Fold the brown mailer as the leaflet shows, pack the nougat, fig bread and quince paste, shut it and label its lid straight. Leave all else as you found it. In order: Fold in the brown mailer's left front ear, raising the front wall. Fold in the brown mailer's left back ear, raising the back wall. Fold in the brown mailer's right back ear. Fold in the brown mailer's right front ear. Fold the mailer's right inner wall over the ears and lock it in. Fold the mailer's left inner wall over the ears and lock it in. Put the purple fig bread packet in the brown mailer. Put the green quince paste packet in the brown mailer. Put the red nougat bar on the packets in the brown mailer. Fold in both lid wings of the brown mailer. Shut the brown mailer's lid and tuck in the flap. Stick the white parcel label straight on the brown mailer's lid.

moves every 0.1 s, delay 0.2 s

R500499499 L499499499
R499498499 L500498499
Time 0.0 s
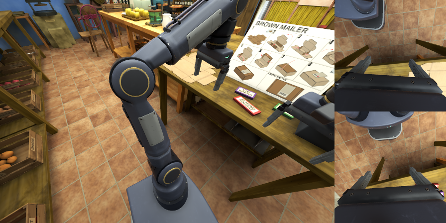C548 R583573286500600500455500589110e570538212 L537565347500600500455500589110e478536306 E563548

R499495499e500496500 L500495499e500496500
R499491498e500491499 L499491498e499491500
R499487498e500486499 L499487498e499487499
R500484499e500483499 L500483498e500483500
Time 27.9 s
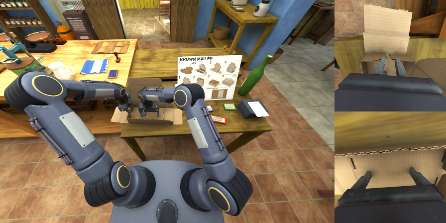C555 R467676364500600501400500503110e519577321 L431663368500599516504484599028e413554302 E502554

R509451500506502511460e535463487 L501514499491499500500
R522465501506502511460e543469488 L501515499494500500500
R537480501506502511460e550475489 L501514499
R547491500506502512460e553480489
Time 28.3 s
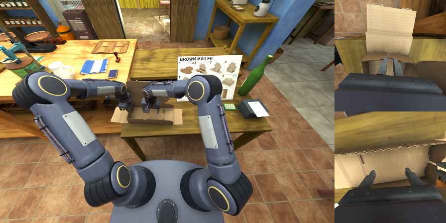C555 R471660363487599508401486505079e531563316 L431664367500600506504494600017e413557305 E502554

R549498501506502511460e552487489
R549501501505502511463
R548501502505502511500
R544501509506502511500
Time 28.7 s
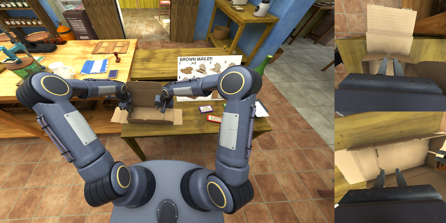C555 R489655363471594518405469506023e553554311 L431664367500600505504495600017e412558306 E502554

R538502518506502512500
R524504531506502512500
R511507543506503511500
R502511543505502509500
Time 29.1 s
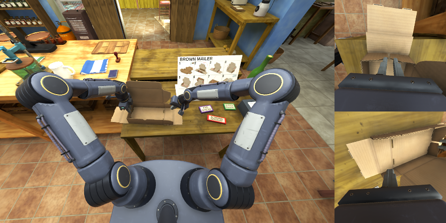C555 R508655367456585527412453505000e576556308 L431664367500600505504495600017e412557306 E502554

R499514536504502508500
R495520522503501505500
R492524506
R493517487
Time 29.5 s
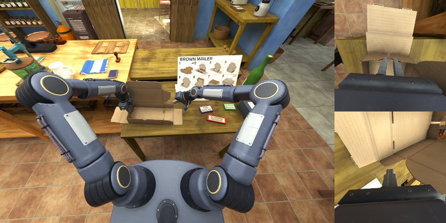C555 R511660385445576535420440504000e586572315 L431664367500600505504495600017e412557305 E502554

R494505473
R491499468500500496500
R485499470500500492500
R480499476501500488500
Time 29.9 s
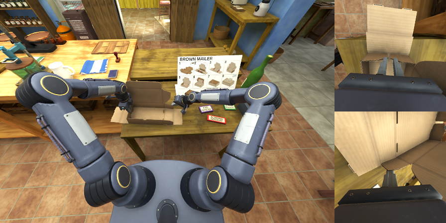C555 R508667381444574536421439503000e585575317 L431664367500600505504495600017e412557305 E502554

R478500483502500485500
R476500489502501483500
R477499494501501483500
R479499498501500483500
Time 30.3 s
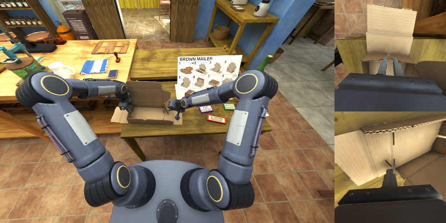C555 R500666371456582537412452502000e562558314 L431664367499600505504495600017e412557306 E502554

R477500502502500482500
R472501509502500482500
R472501516502500483500
R477501522502501490500
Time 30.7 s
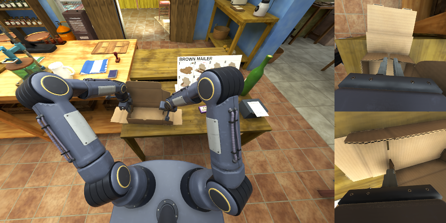C555 R492666370479589540403476502000e529552306 L430664367499600505504495600017e412558306 E502554

R482501524501500496500
R491501517
R499500504499500500500
R513494486495500500500
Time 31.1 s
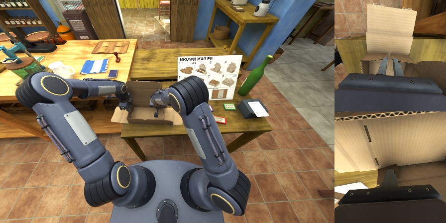C555 R482666378494591542400493503000e513559304 L431664367500600505504495600017e413557306 E502554

R525487470490500499500
R527480463488500498500e535474491
R523477462488500498500
R522482459487500498500
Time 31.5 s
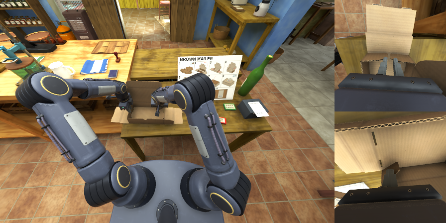C555 R487664373495594535400494503000e519555304 L431664367500600505504495600017e413557306 E502554

R522490455486500498500
R523496454486500498500
R522499456487500499500
R518507463489500499500
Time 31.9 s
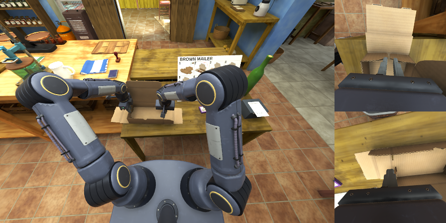C555 R496656356498599517400497504000e531546299 L431664367500600505504495600017e413557306 E502554

R513516474492500499500
R508525485495500499500
R502527497
R501517512
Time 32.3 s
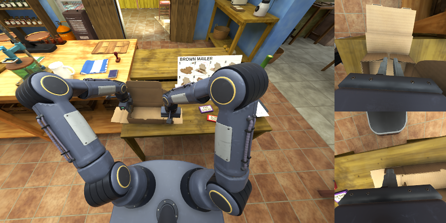C555 R504659340500600502400499504000e537544297 L431664368500600505504495600017e412557306 E502554

R500504525
R495499529
R489499528
R482499525
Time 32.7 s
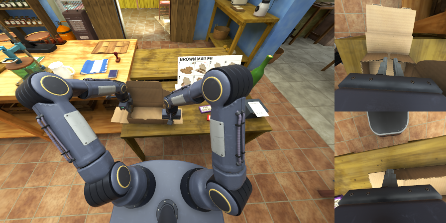C555 R505666345500600500400500504000e535549303 L431664367500600505504495600017e413557306 E502554

R477499519
R472499512
R471499505
R469500497
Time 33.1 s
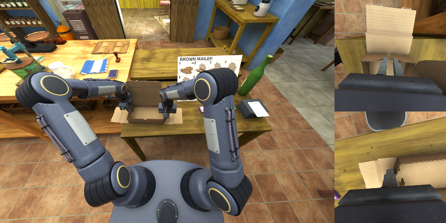C555 R498666355500600499400500504000e531554308 L431664367500600505504495600017e412557305 E502554

R471500489
R476501481
R484500481
R504494500
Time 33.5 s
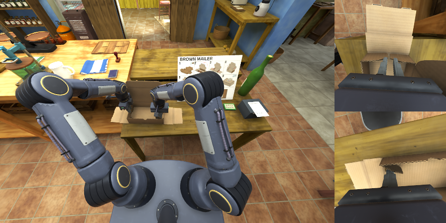C555 R485666354500600500400500504000e523557308 L431664367500600505504495600017e413557305 E502554

R523487519
R534480525
R537478521
R541487512
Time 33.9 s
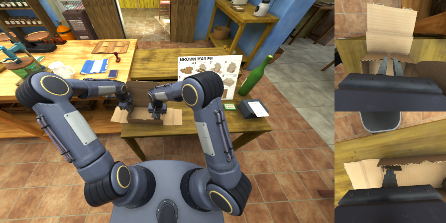C555 R486664354500600500400500504000e525556307 L431664368500600505504495600016e413557306 E502554

R546498506
R549504503
R549505502
R549506502
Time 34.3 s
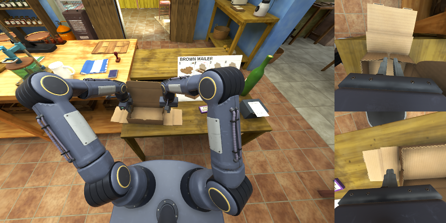C555 R504658360500600500400500504000e536552307 L431664367500600505504495600016e413557306 E502554

R547509502
R536519502
R525528501
R512520500
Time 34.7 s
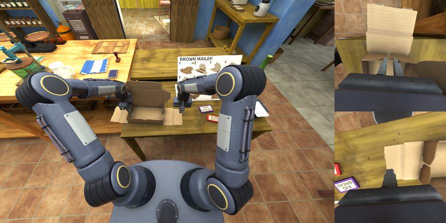C555 R524661361500600500400500504000e548551308 L431664367500600505504495600016e412557306 E502554

R503506500
hold
hold
hold
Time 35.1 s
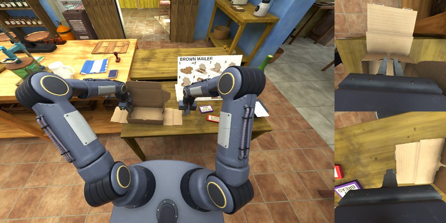C555 R531669362500600500400500504000e550554311 L431664367500600505504495600016e412557305 E502554

hold
R499500500
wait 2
R500500500
hold
R500502499 L501513498498500499505
R499511497 L501512498503501499500
R498520496500501500500 L501512498507502499500
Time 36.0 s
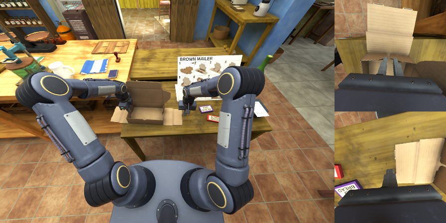C555 R531669362500600500400500504000e550554311 L431664367500600505504495600016e412557305 E502554

R498518497 L501511498505502499500
R497512499
R492505501
R488501501
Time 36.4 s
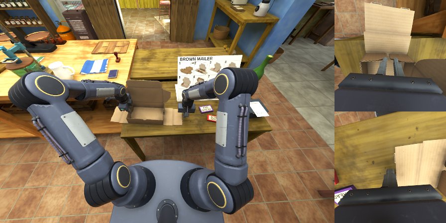C555 R530675361500600500400500505000e549557314 L431664368500599513505487599019e412555303 E502554

R490498500
R493495499
R493489500
R492485500
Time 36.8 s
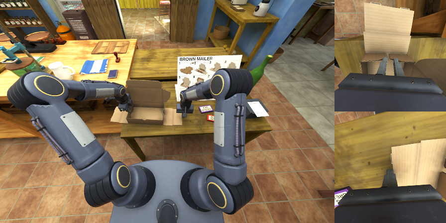C555 R528676361501600500400501505000e546558314 L431664367500599514505487599019e412555303 E502554

R490482500
R488481500
R484481500
R481482500
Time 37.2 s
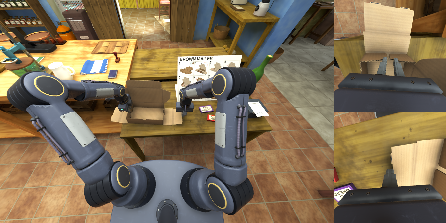C555 R527671361501600500400501505000e546555312 L431664367500599514506487599019e412555303 E502554

R477484501
R475486501
R474486501
R474485501501500501540
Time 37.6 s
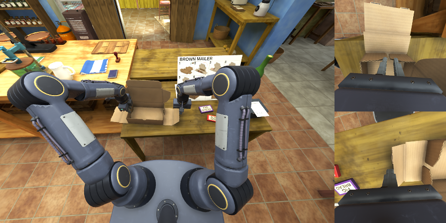C555 R521663361501600500400501506000e544552309 L431664368500599514506486599019e412555303 E502554

R472484501500500500540
R470484501500500500540
R468488501500500500540
R468493501500500500540
